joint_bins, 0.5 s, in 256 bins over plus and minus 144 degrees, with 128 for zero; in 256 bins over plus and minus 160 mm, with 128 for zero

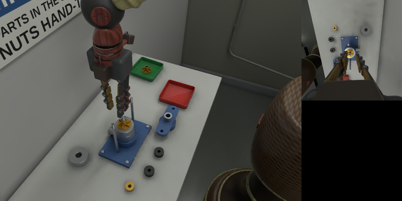R joints -37 22 26 76 0 55 -63, 552 394 190, 1 1 -100, 98 18 1, 28. Torso joints 261. Camera 229 692 670, 39 -56 -73, -82 -57 0

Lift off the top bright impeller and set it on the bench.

128 129 131 130 128 123 128 54 128
